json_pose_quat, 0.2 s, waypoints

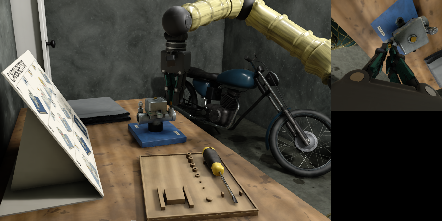R 646 -243 938, 0 0 -100, 82 -58 0, 8. Camera 746 655 1164, -8 -96 -28, -100 8 1
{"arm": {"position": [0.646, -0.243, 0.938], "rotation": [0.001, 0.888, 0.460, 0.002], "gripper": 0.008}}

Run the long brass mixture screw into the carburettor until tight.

{"arm": {"position": [0.640, -0.236, 0.938], "rotation": [0.001, 0.964, 0.265, 0.002], "gripper": 0.000}}
